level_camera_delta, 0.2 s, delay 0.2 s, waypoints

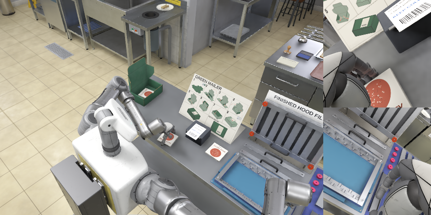R 496 1023 486, -15 98 -14, 70 21 68, 11, tips 16 31 122, 18 70 124, 7 47 80, -11 43 71. L 39 1230 1040, 0 100 2, -53 1 -85, 103, tips 9 12 132, 25 -110 136, 7 -106 135, -11 -107 131. Base. Camera 1245, 0 68 73, 100 1 0

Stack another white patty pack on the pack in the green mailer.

R500500500500498500500t500499501m500500500r500500501 L500500500500500500498t500500500i500498500m500506500r500505500 B500500500
